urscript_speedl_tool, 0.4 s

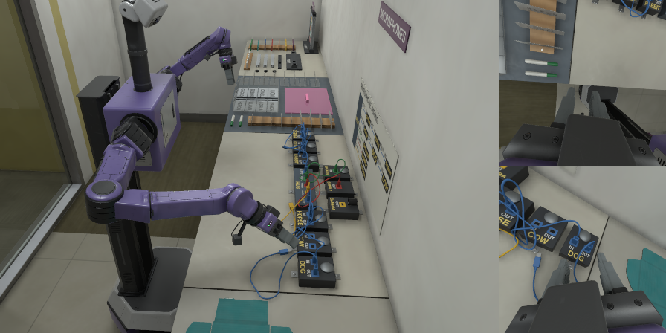R 112 805 857, 72 69 -1, 40 -43 -81, 50. L -89 687 1811, 19 96 -23, -12 -21 -97, 28. Base. Camera 951, 0 54 84, 100 0 0

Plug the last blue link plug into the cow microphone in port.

speedl(in_tool([0.028, -0.036, 0.000, 0.03, 0.10, -1.35]), a=5) # right
rq_move(120) # right
speedl(in_tool([0.000, 0.000, 0.000, 0.00, 0.00, 0.00]), a=5) # left
rq_move(180) # left
set_base([0.000, 0.000, 0.000])
